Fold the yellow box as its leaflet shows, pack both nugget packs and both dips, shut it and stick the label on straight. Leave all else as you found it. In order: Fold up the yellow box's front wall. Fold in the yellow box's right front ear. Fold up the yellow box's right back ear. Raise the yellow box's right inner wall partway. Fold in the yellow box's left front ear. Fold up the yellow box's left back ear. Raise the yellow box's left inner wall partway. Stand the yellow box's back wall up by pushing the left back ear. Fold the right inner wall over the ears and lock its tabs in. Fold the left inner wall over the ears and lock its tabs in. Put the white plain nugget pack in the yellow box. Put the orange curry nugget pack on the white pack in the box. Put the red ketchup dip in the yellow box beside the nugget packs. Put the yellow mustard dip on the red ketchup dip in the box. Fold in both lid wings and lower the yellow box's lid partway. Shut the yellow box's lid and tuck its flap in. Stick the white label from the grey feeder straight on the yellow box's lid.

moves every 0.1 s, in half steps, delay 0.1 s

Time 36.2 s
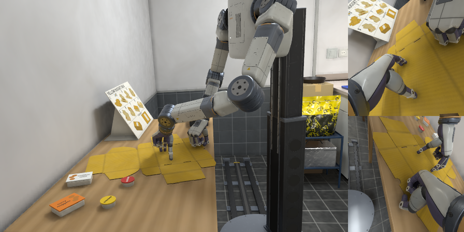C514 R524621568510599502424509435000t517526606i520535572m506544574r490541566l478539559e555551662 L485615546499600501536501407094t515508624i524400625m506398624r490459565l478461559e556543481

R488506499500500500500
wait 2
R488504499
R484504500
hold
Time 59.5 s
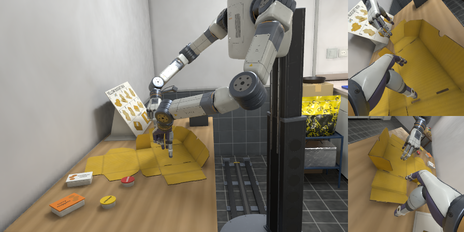C514 R474598604501600493491493401096t515488623i523602626m507606626r490541566l478539559e522514685 L486609538500600500525500403094t515508624i524399625m506399625r490459566l479461560e557540474

Lt500504499i493497499m499551469
Lt500504499i493497499m501543454
Lt500503499i496498499m502521462
hold
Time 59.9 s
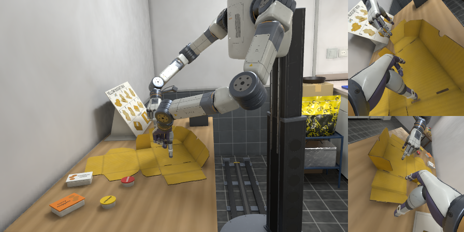C514 R474598604501600493491493401096t515488623i523602626m507606626r490541566l478539559e522514685 L486609538500600500525500403073t515511623i517395624m505451594r490459566l479461560e557540474

Lm500501494
hold
hold
R504490480500496500500t500502501i501502500 L506482483t500485501i500511501e506486477
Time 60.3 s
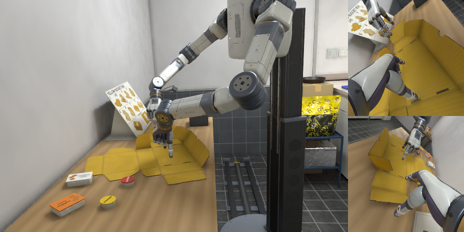C514 R474598604501600493491493401096t515488623i523602626m507606626r490541566l478539559e522514685 L486609538500600500525500403071t515512623i515396624m506457575r490459566l479461560e557540474

R506480457502492500500t500511503i500497501m500495500r500500498l501500499 L515464468t500483499i500512501
R509476445504490502500t500504501i500499500r499500500l501500500 L518454458500498500500t500485496i500512498
R509478447504490502500t500509502i500495501m500494500r500500499 L522456460502494502500t500489490i500511489
R509476449502490502500t500519503i500490502m500490501r500500497l500500498 L524456459506486503500t501489485i501513483
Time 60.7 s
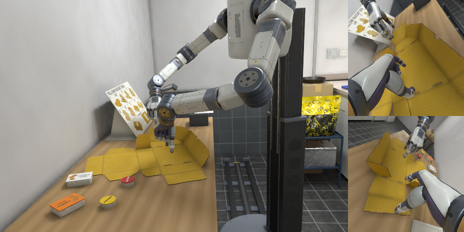C514 R476594596501600495496495400091t515495625i523599626m507602626r490540566l479539559e519514682 L489602531500600500526500403045t515494621i515411624m506457575r490459566l479461560e559536467

R509476449502490500500t500502500i500504499m500499500r500499500l500499500 L529460463509480505500t501489488i501510486
R509476449502490500500t500491498m500503499r500500501l500500501 L537466468511476505500t501488493i501509493
R507476449502490500500r500500502e471494471 L546474473511476507500t501491497i501510498
R509476447502488502500l500500501 L552480479511474507500t501496499i501505500
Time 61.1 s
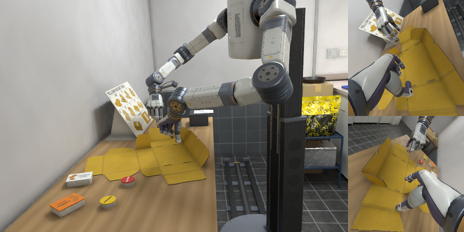C514 R477589585501600497503496400088t515497625i523599626m507600625r490540566l479539559e514514677 L496594525495600506540507408022t516479607i516427608m506457575r490459566l479461560e571532458

R507476447502488502500 L555486485511474507500i500504500
R507478447502490502500 L559490488511476505500t500501500i500502500
R507480449502490500500 L559494490511476505500t500499500
R509482447502490500500 L560496492511476507500t499500499i500502499
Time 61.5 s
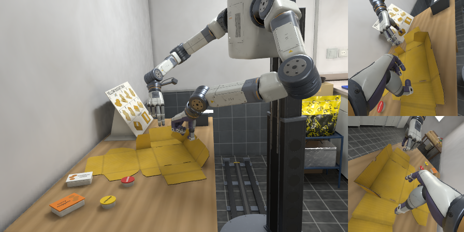C514 R479585574500600498511498401093t515493625i523601626m507601625r490540566l479539560e508513670 L507591522489599512555516418017t517477607i517432608m506457575r490459566l479461560e587528450

R509490447502490500500 L560496492511476507500t500495498i501506498m500500497r500500498l500500498
R507504449502494502500 L560496492511476507500t500498499i500502499m500500499r500501500l500500499
R506522457502496502500 L560496492511476507500t501495499i501504499m500500498r500500498l500500498
R505540471 L562496494511474507500t500500501i499497501m500500502r500500501l500500501
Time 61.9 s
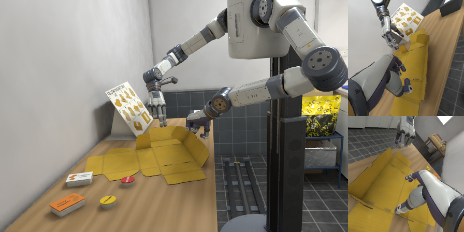C514 R481584564500600500517500401093t515493624i523601626m507601625r490540566l479539560e504514661 L519590520481597517567525430012t517473605i518435606m506457573r490460565l479461559e602524447

R503552486 L558496494511476505500t500501501
R502554496 L536500496506486503500
R500556500 L514502499
R498558500
